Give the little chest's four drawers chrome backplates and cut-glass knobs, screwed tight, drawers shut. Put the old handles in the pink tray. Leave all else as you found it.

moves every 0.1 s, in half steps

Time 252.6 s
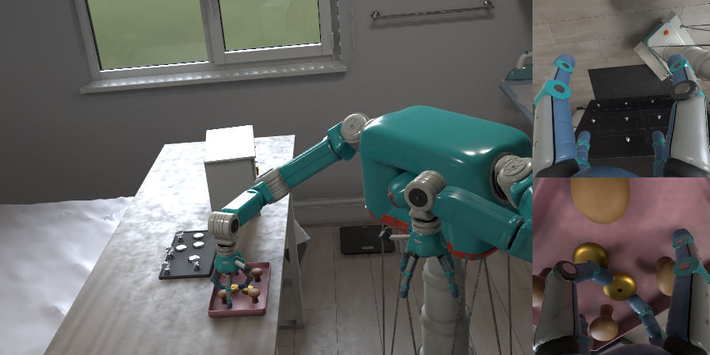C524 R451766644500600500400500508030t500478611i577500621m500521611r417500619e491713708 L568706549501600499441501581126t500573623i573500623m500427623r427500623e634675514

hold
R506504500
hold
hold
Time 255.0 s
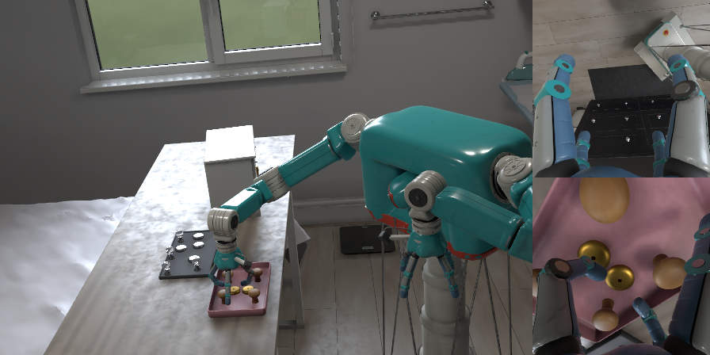C524 R451761644500600500400500508046t500470611i596500609m500529611r405500610e490711709 L568706549501600499441501581126t500573623i573500623m500427623r427500623e634675514

R507472502
R506478513499504504500
R504480526497508509500
R507472553493516517500
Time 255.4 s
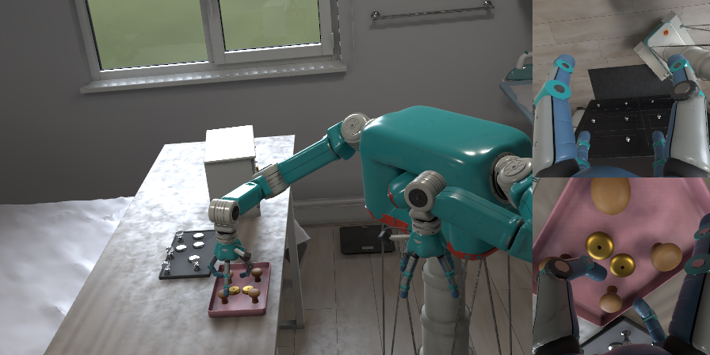C524 R451756646497600499401497510046t500470611i596500609m500529611r404500608e490710713 L568706549501600499441501581126t500573623i573500623m500427623r427500623e634675514

R510460577487524523500
R516456600480532528500
R520454613473536528500m500501500
R524458612468534525500
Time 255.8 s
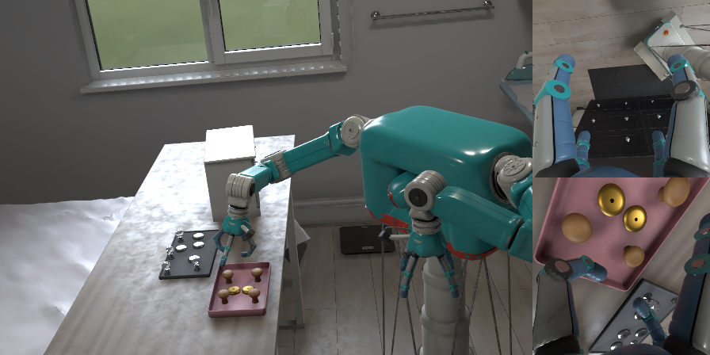C524 R452748663479597490406483530046t500470611i596500609m500529611r404500608e497709740 L568706549501600499441501581126t500573623i573500623m500427623r427500623e634675514

R528466605467532521500e567474621
R530472598466530517500
R533474588464526514500e587494587
R535476583465522509500e599544558
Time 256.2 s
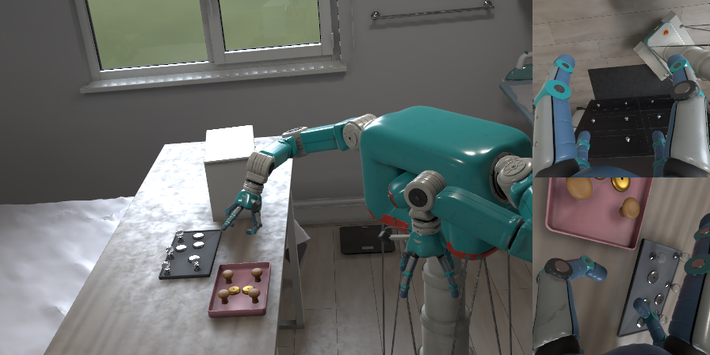C524 R458739687459586471420481558046t500470611i596500609m500530611r404500608e517702767 L568706549501600499441501581126t500573623i573500623m500427623r427500623e634675514

R540476590460524507500t500499500e618578540
R549472604454528507500e641576532
R557466612449532504500
R560462615446532503500
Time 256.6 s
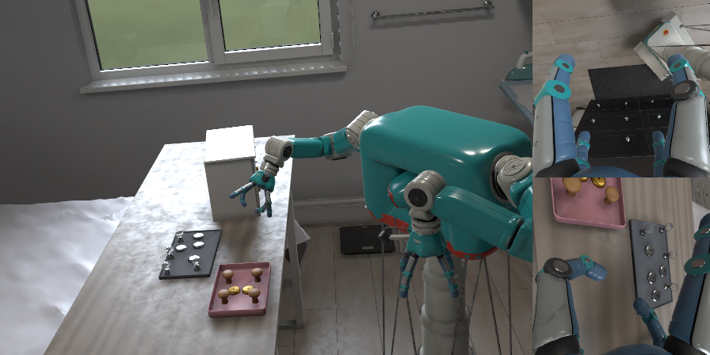C524 R467731708447572455435500576047t500470611i596500609m500530611r404500608e552716777 L568706549501600499441501581126t500573623i573500623m500427623r427500623e634675514

R560460615444532501500
R561460611443530500500
R561462611442530498500
R558464614444532497500
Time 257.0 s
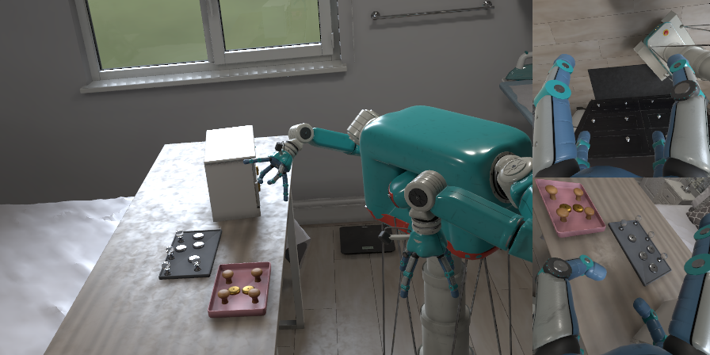C524 R477722729436553445451528583047t500469611i596500609m500530611r404500608e585721773 L568706549501600499441501581126t500573623i573500623m500427623r427500623e634675514

R554468615444534497500t500500501m500501501
R550474616444534497500
R543482619444534497500m500501500
R533494622444536497500
